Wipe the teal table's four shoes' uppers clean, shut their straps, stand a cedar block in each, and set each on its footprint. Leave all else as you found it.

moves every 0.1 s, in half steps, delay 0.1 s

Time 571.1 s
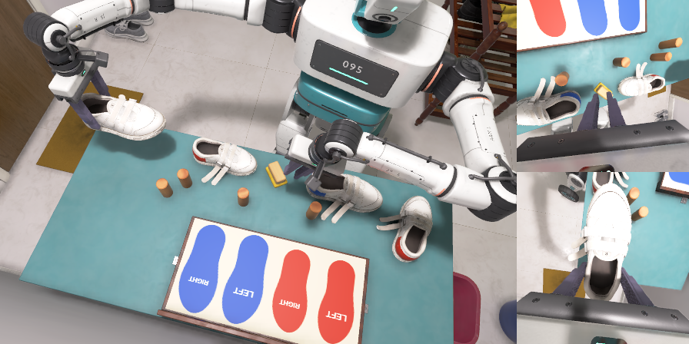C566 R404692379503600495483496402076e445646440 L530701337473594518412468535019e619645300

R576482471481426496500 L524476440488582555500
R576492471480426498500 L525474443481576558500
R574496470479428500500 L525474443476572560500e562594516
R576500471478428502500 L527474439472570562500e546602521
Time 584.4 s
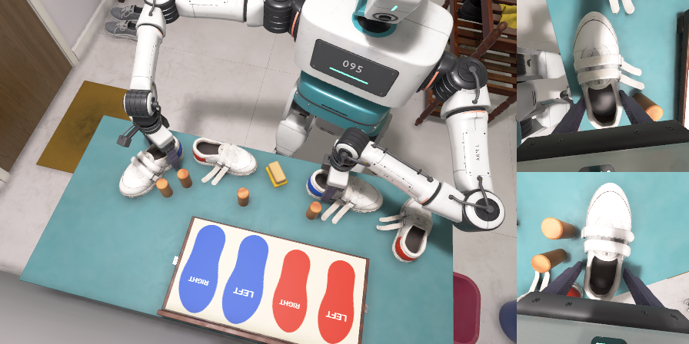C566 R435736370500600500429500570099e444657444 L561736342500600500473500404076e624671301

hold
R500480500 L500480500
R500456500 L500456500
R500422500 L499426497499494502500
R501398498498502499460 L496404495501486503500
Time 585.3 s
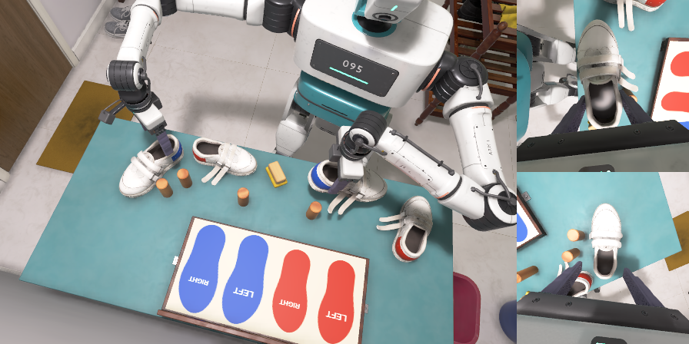C566 R437708368502600497440504580093e444651444 L559712339495600503500503400076e625659299

R534440464494594478460e501478489 L474474472514424508500e521492503
R536466460494600474460e500488491 L473488471517424507500e521500503
R534486460498600471500e500496496 L473496471518424505500
R533492461500598468500 L474496472519426504500
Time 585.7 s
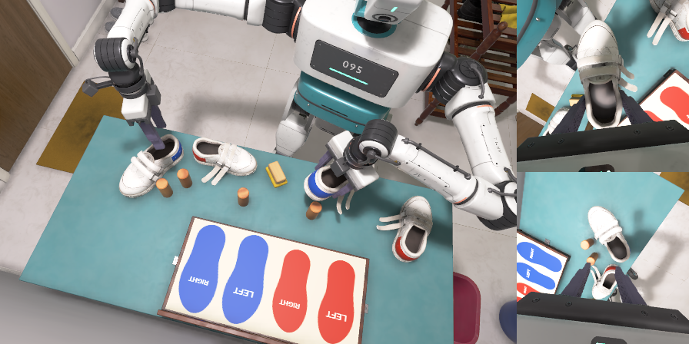C566 R444694361513598487504513599059e445648442 L553706333485599509554515417076e630657299

R535494462502596464500 L473494474520426505500
R535496462505596462500 L473496474523426504500
R534496460509596459500 L474496472526426503500
R534496460510594457500 L474494472529428502500
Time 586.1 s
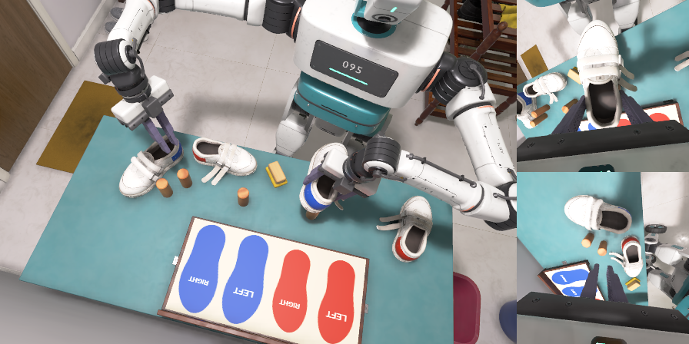C566 R451692353524594475571501571019e445648441 L547705327476596513589527462076e634659300

R535496462512592454500 L474494472530428500500
R534494464514590451500e500500504 L474496472531428499500e513504501
R535494462519586446500e501498503 L476494473533430498500e508502502
R533492461520584445500 L476494473536432497500e506506501
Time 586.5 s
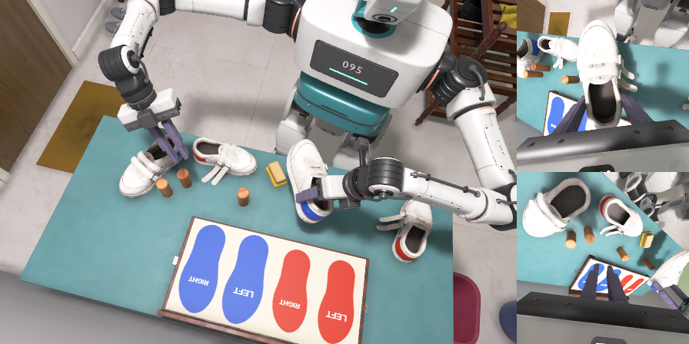C566 R459691344534587464594467509019e444649441 L542704321466592518593530521076e636661300

R533494461523584442500 L474494472539432496500e506508501
R534494464526582441500 L473494474539432496500e502506501
R535494462528576438500 L474494472540434495500
R535492462530574434500 L476494473542434494500
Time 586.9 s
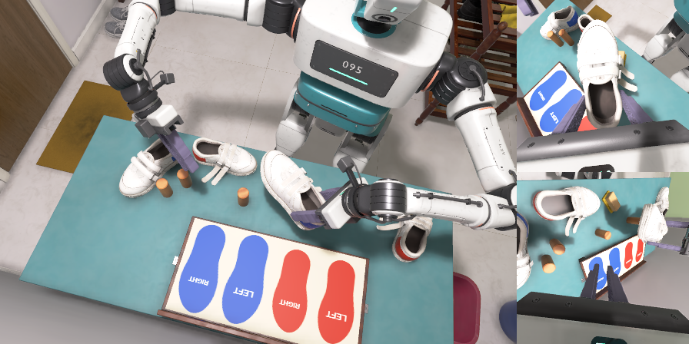C566 R466690336543577453558437449019e444649441 L536703315458587524569514571076e637662300

R532492463533572433500 L474494472542436494500
R532492463534568432500 L474494472543438492500
R534492464536566428500 L473492474548438492500
R534492464538562427500 L474492472548438492500
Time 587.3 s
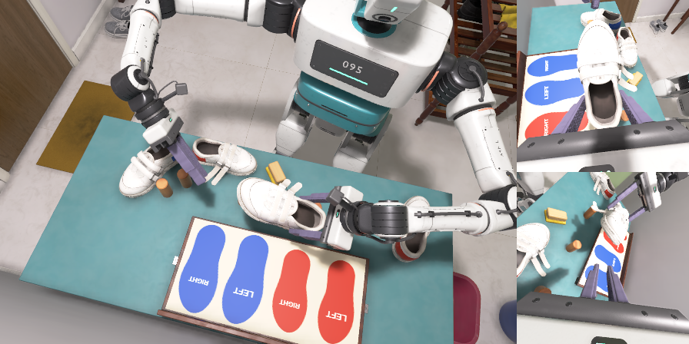C566 R474688327552565445489441420019e444651439 L531702308450582529527484595076e637665300

R531492465538556427500e500498488 L474492472549440491500e494500499
R529492468536550431500 L476494473550442489500
R520494477528536447500 L474492472552444488500
R515496485519522467500 L476492473554446489500
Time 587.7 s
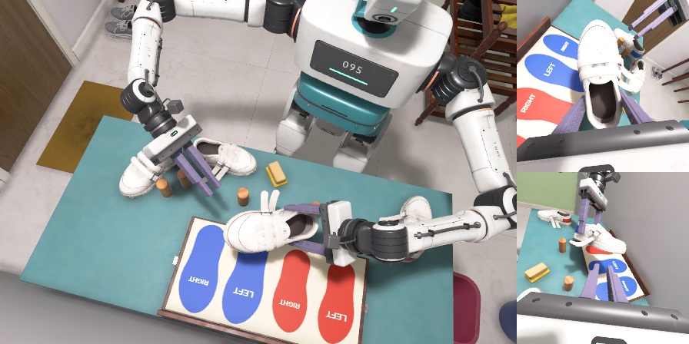C566 R481687320558552437434486426019e444651437 L525701302442574533482449584076e635665300

R507498492509510484500 L476492473552448490500
L478494474547454490500
R499500502500500500500 L483494481537466491500
L490496490524478495500
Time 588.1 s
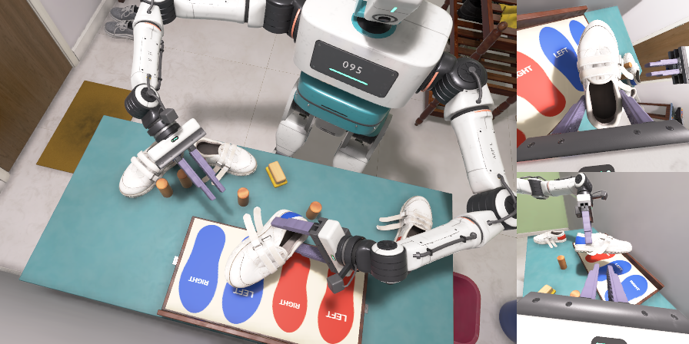C566 R483686318560548436426503433019e444651436 L520700296435566537450426545076e632667300

R500500500 L496496495510490499500
hold
hold
hold
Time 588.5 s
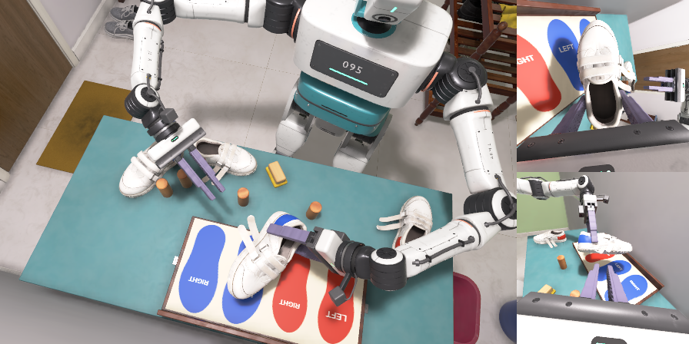C566 R482686318560548436426503433019e444651436 L519699295433564537444423531076e631668300

R517514482 L499500497490486506500e530492500
R535528462 L498500495481474510500
R546538450 L500496496485482510500
R548540447 L500496500
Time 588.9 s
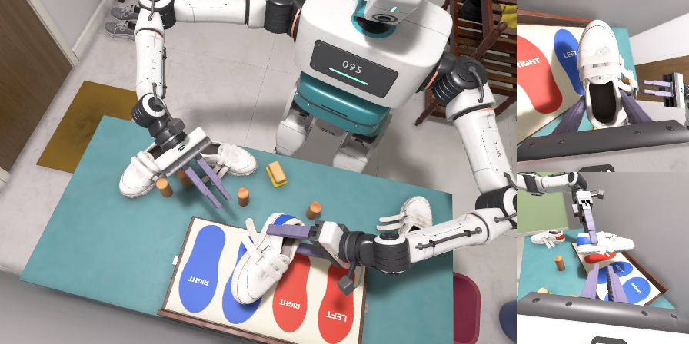C566 R487690312560548436426503433019e444651432 L518699294427564524444424531076e637666301

R550540443
R548530447
R534494460501500498500 L502498501497500494500
R516458475504500497500 L503500499492500486500
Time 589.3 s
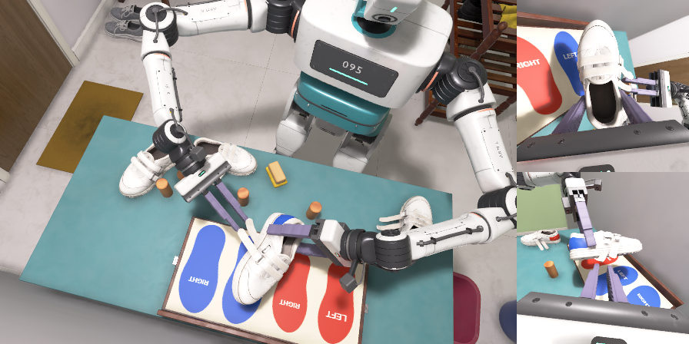C566 R498697301560548436426503433019e446654418 L518699294427564523444424531076e639667301

R503438486505500496500 L502500501487500479500
R497436489507498495500 L502502501484502475500
R502442480508496493500 L502500501482502471500
R505448471509496491500 L502500497481500469500
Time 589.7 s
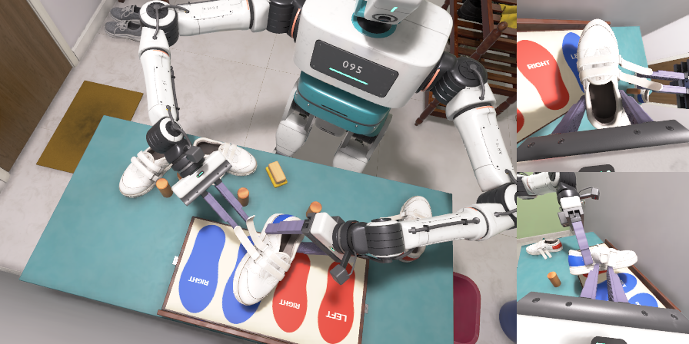C566 R498685297562549439427509432019e448648413 L519700294439577517432437538076e634660300

R514460462508496493500 L502500497481500469500
R522470457507496492500 L504500497481500469500
R531486453507494492500 L504500497481500469500e443454507
R535502453507494495500 L504498497481500469500
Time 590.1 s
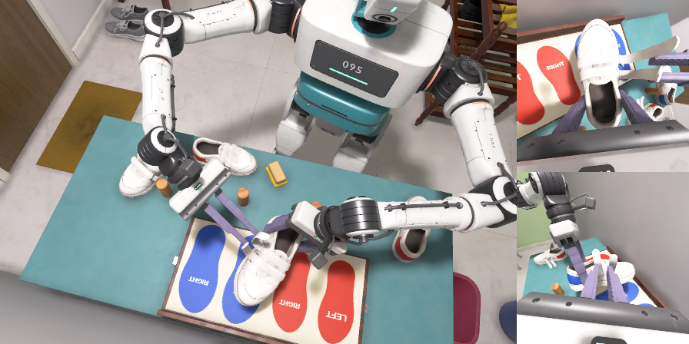C566 R502677288567549445430518431019e452645403 L519700294460591505419462545076e622651300

R537518459507494495500 L504498497481500469500
R534528468506492494500 L504498497482502471500
R523528479506492494500 L502496497483500472500
R517522486505494496500 L502496497484500475500
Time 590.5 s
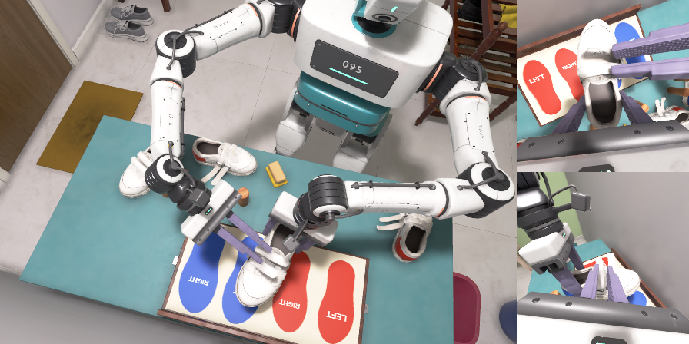C566 R510681280573549452436524427019e460648389 L520700293482598493413488548076e608643303

R514516487502498501500 L501496498488500484500
R516514484500502504500
R517514486
R513510493499502502500
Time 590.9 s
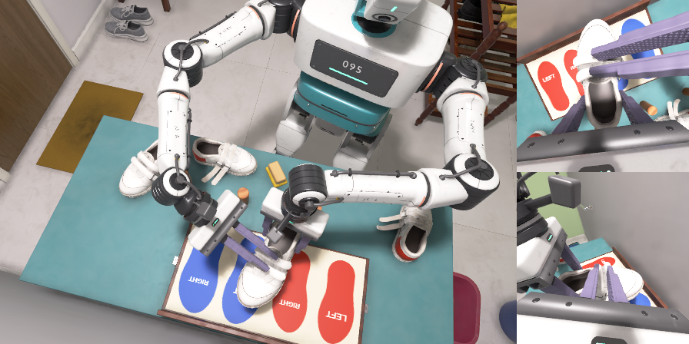C566 R512684278573549453437525427019e464650384 L520700293493599486413500548076e600639306

R495490504
R481462514
R463434525
R455428532
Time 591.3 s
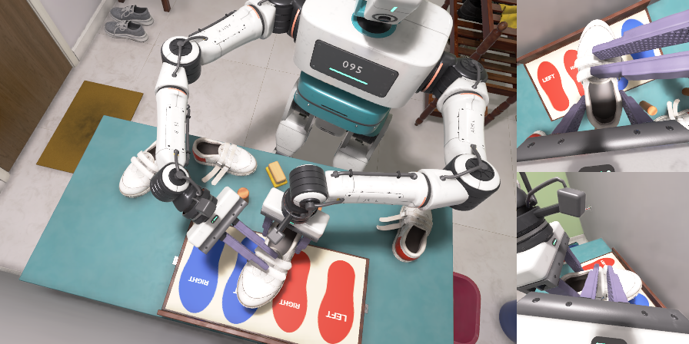C566 R512682278573550453436525428019e463648385 L520700293492599487413500548076e600640306

R467452523
hold
hold
hold
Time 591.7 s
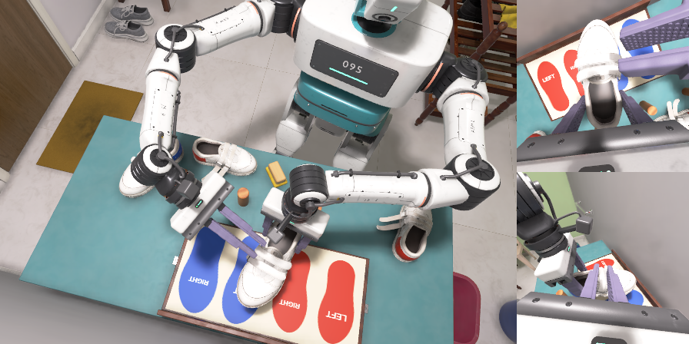C566 R506672282573550453436525428019e460644389 L520700293492599487413500548076e601640306

R493510517501498507500 L509496505498514499500
R486522538501496514540 L520494509498530495500e518490496
R475536566502492524540 L537488516498550492500
R464550592506490533540 L548484520499568490500
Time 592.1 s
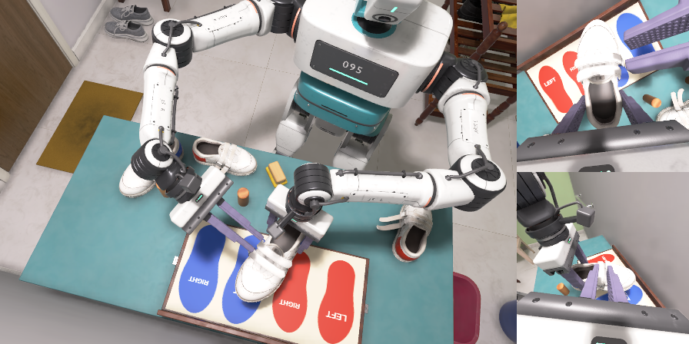C566 R504675288570555454436520426019e458643392 L523699294493599487421502562076e602639305

R459556606508488539540 L555484521500578488500
R460558608508484539540e475470569 L556486522498580487500
R457558609508482539532 L555486524499580490500
R456558611511482538500 L556484522499578490500e547494494
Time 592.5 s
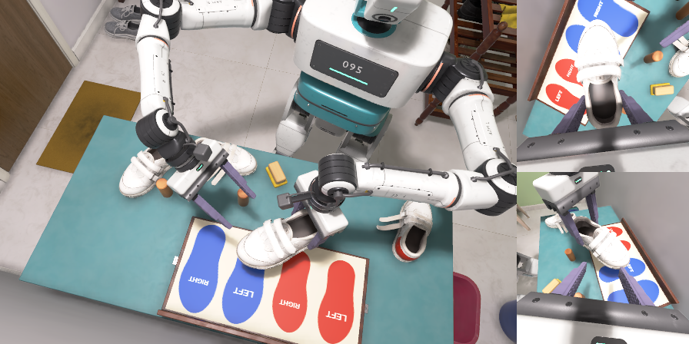C566 R495687310555575463439506421088e452637408 L535696299494599490469508595076e612638303

R456558611513482537500 L556484522500578491500e546494496
R456556608513482537500 L556484522500580491500e543498497
R456556608513480537500 L555484521500580491500e540502497
R456556611514480536500 L554486523502580492500e542504498
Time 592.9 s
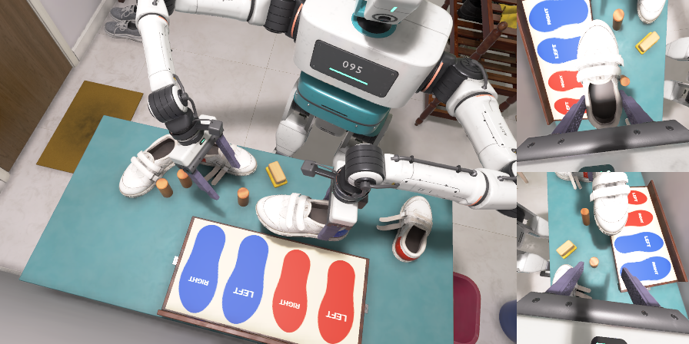C566 R485700334535590476450497414091e448634422 L548693304496600493529508595076e623638301

R456554611517480535500 L554486523501580494500e544506499
R455552610518480533500 L556486522501580494500e546506500
R457550605519480531500 L556496522503580495500e545508502
R461546595518482529500 L554512523505580496500e547520501
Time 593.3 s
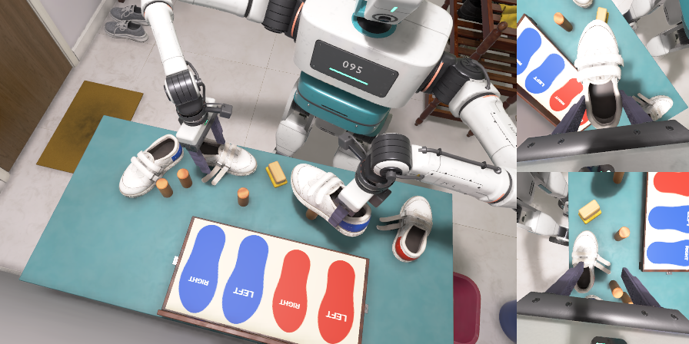C566 R476711358514599490464496407091e447635435 L560690309498600496579504561076e632639301

R470534570513486521500 L553542520505576496500e546536500
R482520545508490514500e496522519 L549570518505570496500e546542500
R493510521 L535594515504552497500e536550502
L522606510503532499500e529550502
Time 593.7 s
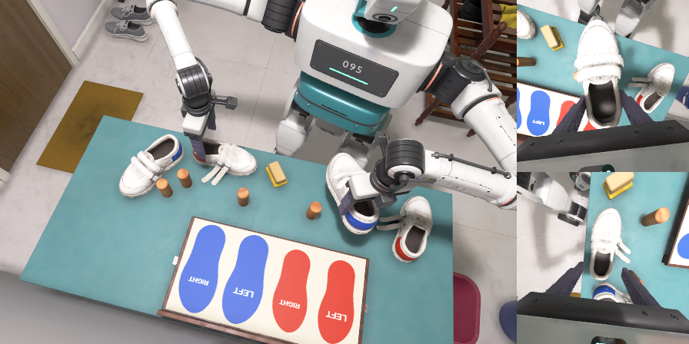C566 R470718371500600499474499404091e446639442 L571702313500600499599500511076e643646302

R498500499502500501500 L510610506503516499500
L503600502
L500576500500500500500
L500546500
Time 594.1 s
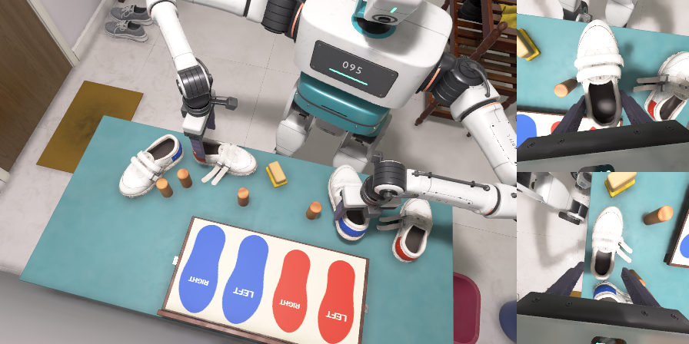C566 R470718372500600500474500403091e446640442 L573722314500600500600500501076e647657302

L499520502
hold
hold
L500498500
R502502501 L500502500
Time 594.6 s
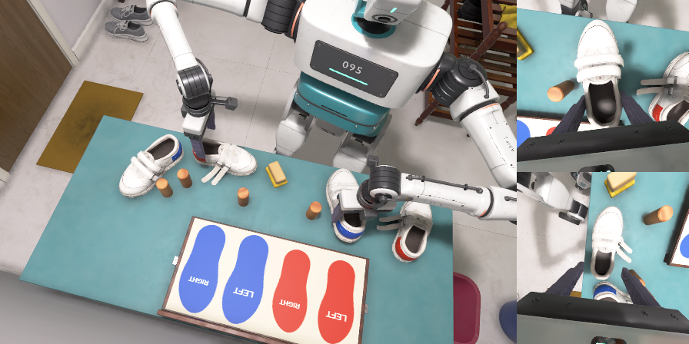C566 R470718372500600500474500404091e446640442 L572729314500600499600500501076e647660302

R502512501 L499516502
R500528500 L500532504503500499500
R500548500 L500534504
R500562500 L499528502
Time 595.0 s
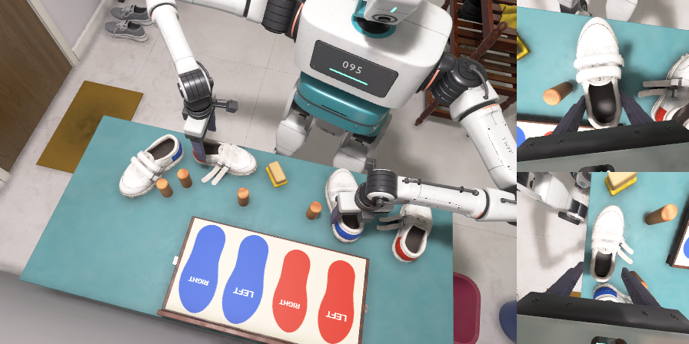C566 R470722372500600500474500404091e446641442 L572734315501600501600499501076e646661302

R500562500 L500514500
R500554500e495526493
R500540500
R498524499
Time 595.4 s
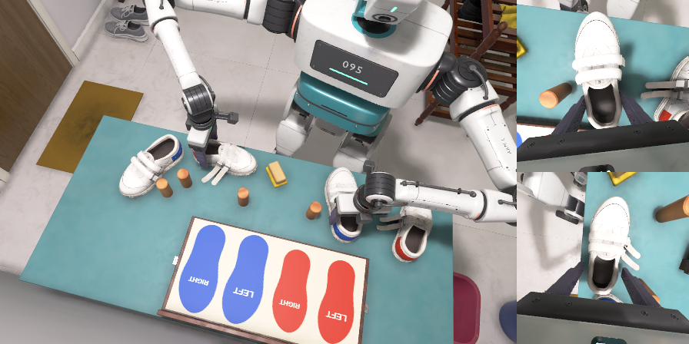C566 R470735372500600500474500403091e445645439 L572736315500600501600500501076e646663302

R498510499
R500502500
L502506501
R500500500500500500460 L502506501498500499523
